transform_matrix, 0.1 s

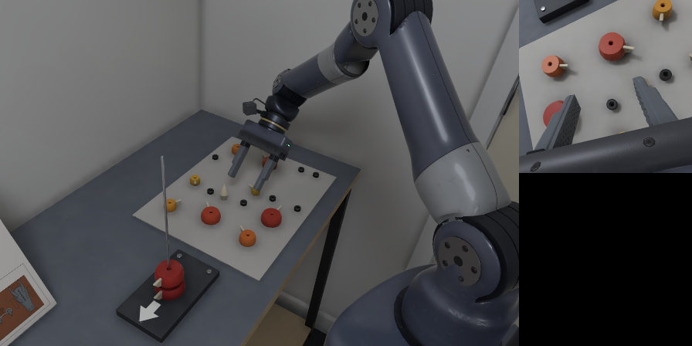R 541 56 71, -20 63 -75, 96 29 -2, 62. Base. Camera -69 516 661, 62 -51 -60, -58 -81 8
matrix: -0.205 0.958 -0.203 0.541 0.722 0.288 0.629 0.056 0.661 -0.018 -0.750 0.071; gripper: 0.062
base: 0.000 0.000 0.000

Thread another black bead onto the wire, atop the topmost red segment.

matrix: -0.204 0.959 -0.199 0.546 0.726 0.284 0.627 0.045 0.657 -0.016 -0.754 0.065
